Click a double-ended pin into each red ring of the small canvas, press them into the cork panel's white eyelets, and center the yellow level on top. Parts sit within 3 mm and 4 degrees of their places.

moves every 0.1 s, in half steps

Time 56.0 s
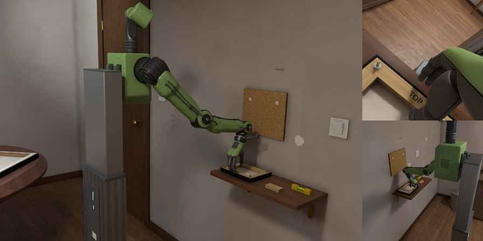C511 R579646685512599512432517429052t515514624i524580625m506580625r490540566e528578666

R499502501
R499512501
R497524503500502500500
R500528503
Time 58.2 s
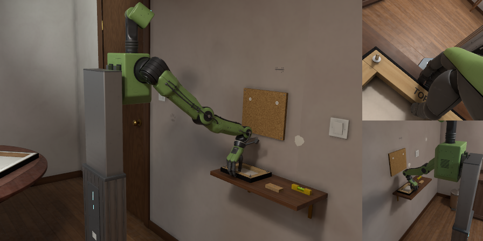C511 R578654686512598512430517431029t515524624i523569625m506567625r490540565e530574669

Rt503534487i498483495m499484493r500500497
Rt503534487i498482495m499483493r500500497
Rr500500497
Rm500483493r500500497
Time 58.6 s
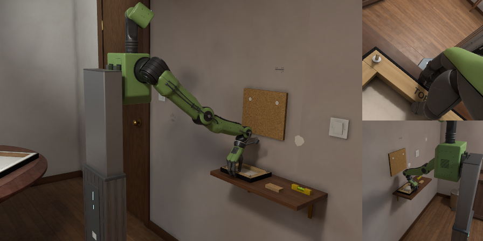C511 R578654686512599512430517431027t515525624i523568625m505566625r490540561e530574669

Rr500501497
R501496501
R501488501
R497478497497502503500r500501498
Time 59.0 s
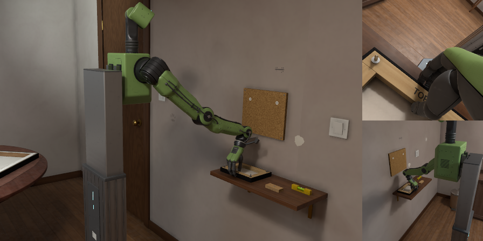C511 R578653685512599512430517430027t515525624i524568625m507566625r490541558e530575669

R489466492492504511500
R487464482493498513500
R491476469500484511500
R497492466510468501500
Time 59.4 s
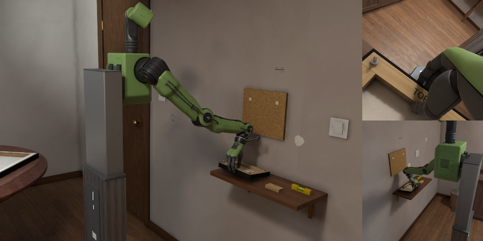C511 R576647681503600508432508428027t515525624i524568625m507566625r490542556e529577666

R507498476520456489500
R510498487525448483500
R508496500524444484500
R506496511521442487500
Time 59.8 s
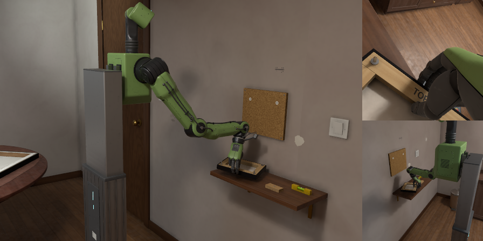C511 R577646678505597526463526411027t515525624i524568625m507566625r490542556e520588654

R504496516518442490500
R504496518517440491500
R506496520514440491500
R504496521511438494500
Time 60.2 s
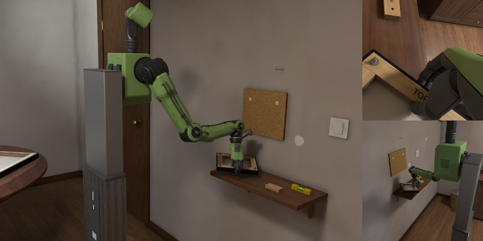C511 R578646681497593538505538407027t515525624i524568625m507566625r490542556e514592649

R503496523508438494500
R503498523507438493500
R504498524504438493500
R503498523501438493500
